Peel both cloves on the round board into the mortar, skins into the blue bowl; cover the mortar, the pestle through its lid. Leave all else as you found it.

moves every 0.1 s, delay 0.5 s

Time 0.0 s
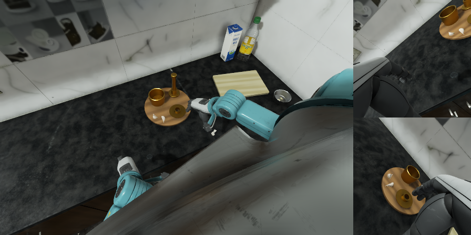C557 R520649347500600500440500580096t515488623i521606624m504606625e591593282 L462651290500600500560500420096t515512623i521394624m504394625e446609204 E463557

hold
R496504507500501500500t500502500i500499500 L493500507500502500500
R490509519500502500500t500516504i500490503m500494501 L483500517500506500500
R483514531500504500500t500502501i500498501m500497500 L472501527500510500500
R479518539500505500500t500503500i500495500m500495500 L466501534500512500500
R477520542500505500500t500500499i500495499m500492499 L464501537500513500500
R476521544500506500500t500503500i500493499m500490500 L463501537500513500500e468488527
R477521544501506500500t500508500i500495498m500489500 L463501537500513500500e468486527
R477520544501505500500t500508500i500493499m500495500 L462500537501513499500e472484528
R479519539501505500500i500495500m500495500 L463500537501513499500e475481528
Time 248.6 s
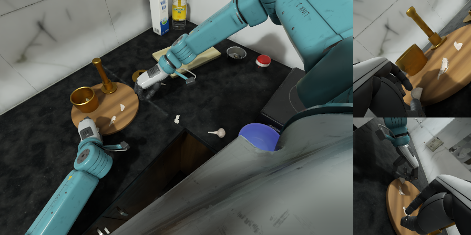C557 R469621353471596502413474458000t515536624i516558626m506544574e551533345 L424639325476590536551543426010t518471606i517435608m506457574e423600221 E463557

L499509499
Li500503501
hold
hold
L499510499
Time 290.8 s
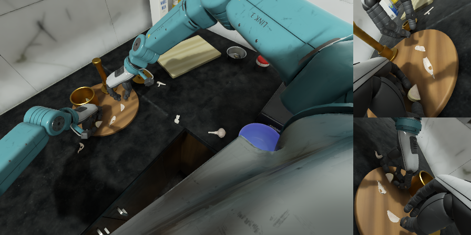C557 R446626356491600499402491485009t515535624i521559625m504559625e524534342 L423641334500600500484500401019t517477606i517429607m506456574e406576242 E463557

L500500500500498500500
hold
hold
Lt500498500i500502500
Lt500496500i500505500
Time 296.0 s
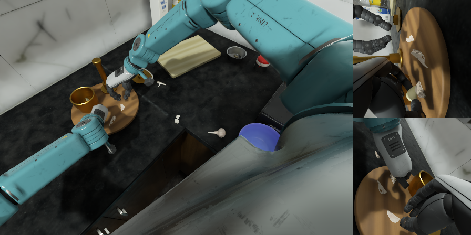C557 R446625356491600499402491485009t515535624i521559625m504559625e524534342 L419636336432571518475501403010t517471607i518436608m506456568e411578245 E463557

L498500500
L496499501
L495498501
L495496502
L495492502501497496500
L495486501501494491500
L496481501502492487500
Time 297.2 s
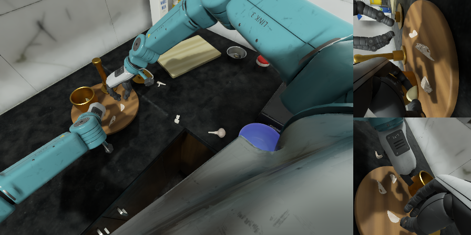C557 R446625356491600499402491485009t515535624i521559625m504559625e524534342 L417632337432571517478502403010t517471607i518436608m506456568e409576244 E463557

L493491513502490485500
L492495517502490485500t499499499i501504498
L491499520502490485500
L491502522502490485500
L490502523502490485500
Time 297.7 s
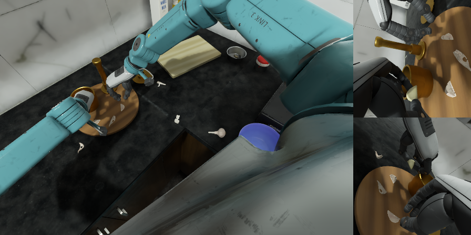C557 R446626356491600499402491485009t515535624i521559625m504559625e524534342 L415622339453588509499510400010t517471607i518436608m506456568e406572245 E463557

L490502523502490485500
L490502522502490486500
L492503519502491487500
L494501512502494492500
hold
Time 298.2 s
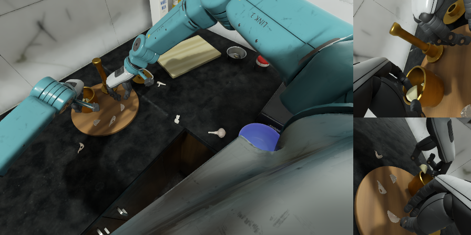C557 R446626356491600499402491485009t515535624i521559625m504559625e524534342 L412621348478597506520510403010t517472607i518437607m506456568e412569252 E463557

hold
hold
L500501500
Lt500499499i500503500
hold
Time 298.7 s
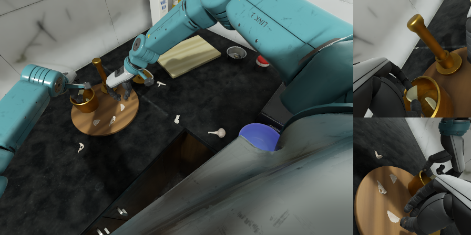C557 R446626356491600499402491485009t515535624i521559625m504559625e524534342 L409622357498600507535507407010t517472607i518437607m506456568e419565259 E463557

L500502500e498496501
L500505500
L499507500
L500509500499501499500
L500507500i500501499
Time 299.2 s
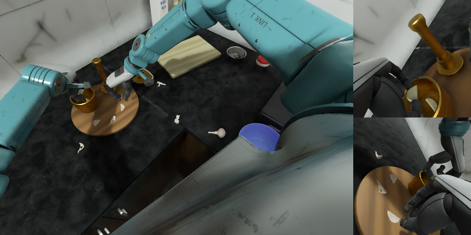C557 R446626356491600499402491485009t515535624i521559625m504559625e524534342 L409622357497600507536507407010t517472607i518437608m506456568e419565259 E463557

Lt499500500i500501500
Lt500501500i500499500
Lt500502500i500498500
Lt500503500i500497500
Lt500504500i500497500
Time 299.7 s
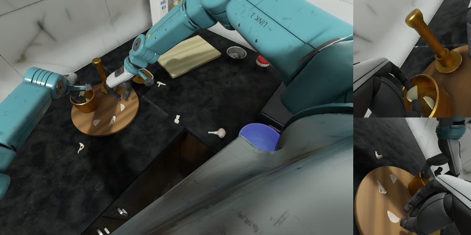C557 R446626356491600499402491485009t515535624i521559625m504559625e524534342 L409625357498600506535507407010t517472607i518437608m506456568e421564260 E463557

Lt500504500i500497500
hold
Li499499500
Lt499501500
hold
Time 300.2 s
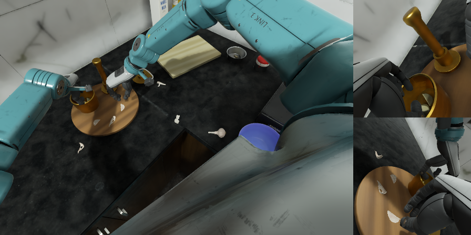C557 R446626356491600499402491485009t515535624i521559625m504559625e524534342 L409626357498600506535507406014t517474607i518434608m506456568e421564260 E463557

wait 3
L500492500e490495498
L499484498501500501500e481492494
L497483486t501499500i500499499m500500502e467498482
L496488472501501500500t501498500m500500504
L494493458501502500500i500499500m500500504
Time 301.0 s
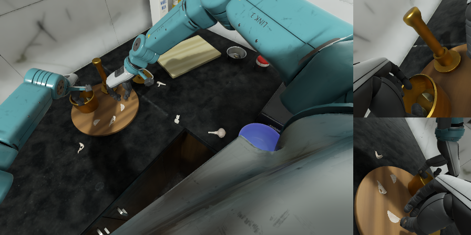C557 R446626356491600499402491485009t515535624i521559625m504559625e524534342 L409626357498600506535506406019t516478606i517432608m506456568e421564260 E463557

L493495450501503500500m500500503
L493496446501503500500m500500502
L493496446501503500500
L492496447501503500500
L492496447501503500500
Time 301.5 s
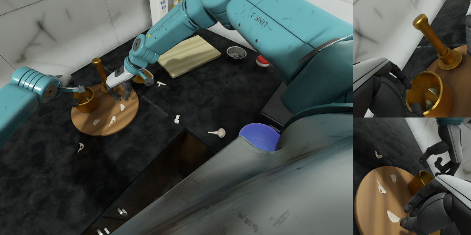C557 R446626356491600499402491485009t515535624i521559625m504559625e525534342 L407619347497600508534509406018t517476607i517431607m506456572e404564249 E463557

L492496447502503500500
L492497446502503500500
L492497446501503500500
L492496447501503501500
L492496447501503500500
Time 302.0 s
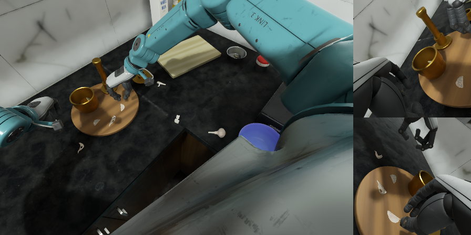C557 R446626356491600499402491485009t515535624i521559625m504559625e525534342 L403617319496599511529512405017t517476606i517430608m506456574e387568222 E463557

L492497447501503500500
L492497447501503500500
L493496448501503501500
L493496452501503500500
L494497459501503500500
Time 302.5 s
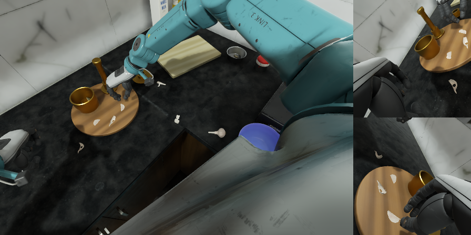C557 R446626356491600499402491485009t515535624i521559625m504559625e525534342 L400615294496599514524515404017t517476606i517430608m506456574e381565199 E463557

L496499476
L499500492
hold
L500500500
hold
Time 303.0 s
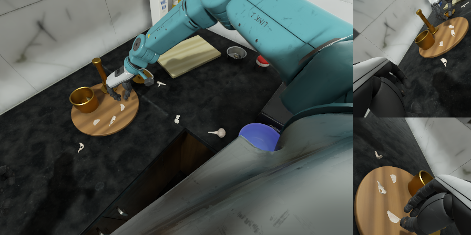C557 R446626356491600499402491485009t515535624i521559625m504559625e524534342 L396613266496598517518518403017t517476606i517430608m506456574e382548167 E463557

Rt500499501i501503501m500499499
Rt500489503i500514503m500494494
Rt499473502i497530502m501483475
Rt500461499i496538498m501486461
Rt500465496i495531495m501494461
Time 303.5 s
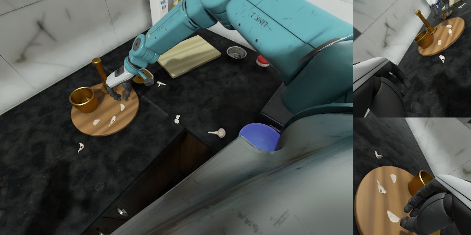C557 R446626356491600499402491485009t515535624i521559625m504559625e524534342 L396613264496598517518518403017t517476606i517430608m506456574e383547165 E463557

Rm501500477
Ri498507498
Rt500496499m500501496
hold
hold
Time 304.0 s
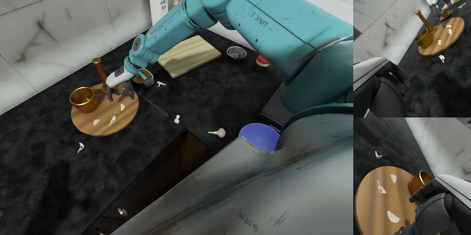C557 R446626356491600499402491485050t515503626i518594627m505542591e524534342 L396613264496598517518518403017t517476606i517430608m506456574e383547165 E463557

R497511498500498498500t500510501i500496501
R494523496501496495500t500515502i500491502e484517493
R493529495501495493500t500515499i500488501e480524491
R493527496501496494500t500512493i500486496e482524490
R496517498501497496500t501512485i500489492
R499506499t501510485i500489485
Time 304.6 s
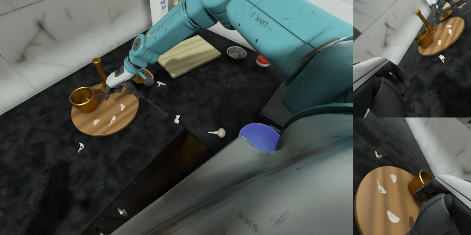C557 R446626356491600499402491485072t515488623i515606624m506544574e523535341 L396613264496598517518518403017t517476606i517430608m506456574e383547165 E463557

Rt501510489i501488486
Rt501512495i501490491
Ri501490497
Rt501509498i501495498m500500499
Rt499497500i500499500m501500500
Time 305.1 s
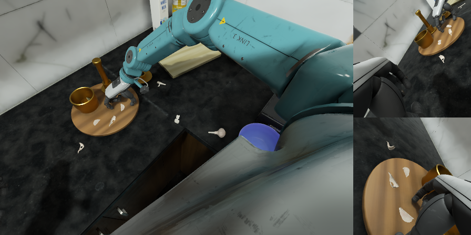C557 R443637354500600500402500478041t515510617i515587621m506544574e516544338 L396613264496598517518518403017t517476606i517430608m506456574e383547165 E463557

Rt500498500i500498500
Ri500498501
Rt500503499i500496499
Rt501515495i503485494m500500497
Rt500501500i500499500m499500500
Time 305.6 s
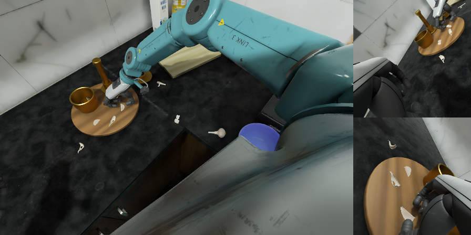C557 R444638354500600500403500478016t517526606i517570607m506544574e516544338 L396613264496598517518518403017t517476606i517430608m506456574e383547165 E463557

Ri499505502
hold
Rm500500501
hold
hold
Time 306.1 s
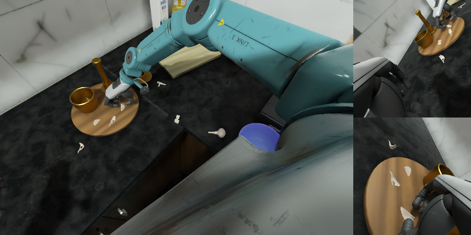C557 R444637354500600500403500478011t517528605i518564606m507544573e516544338 L396613264496598517518518403017t517476606i517430608m506456574e383547165 E463557

R500501500
R500503500
R499505500
R499506500
R500507499
R500506500
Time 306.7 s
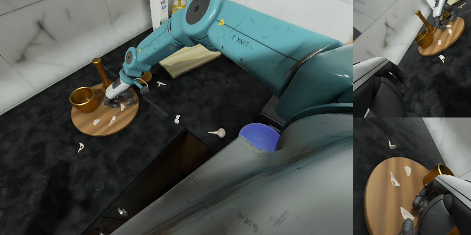C557 R444638354500600500402500478016t517525606i517569608m506544574e516544338 L396613264496598517518518403017t517476606i517430608m506456574e383547165 E463557

R500506500e503508499
R500505500500501500500
R500500500500500500500
hold
hold
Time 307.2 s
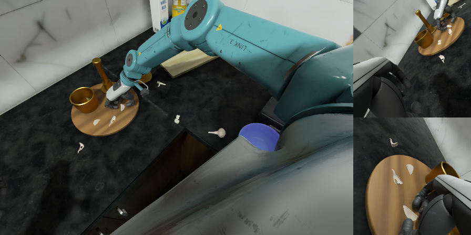C557 R443641354500600500403500478016t517525606i517569608m506544574e515547337 L396613264496598517518518403017t517476606i517430608m506456574e383547165 E463557

Ri500500501
hold
hold
hold
R501501500t500503500i500496500
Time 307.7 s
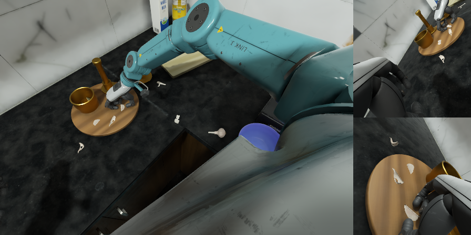C557 R443641353500600500402500478016t517525606i517568607m506544574e516548337 L396613264496598517518518403017t517476606i517430608m506456574e383547165 E463557

Rt501504500i501495500
Rt501504500i501495500
R500500501500501500500t500503500i500495500
Ri500495500
R500500500t500502500i500495500
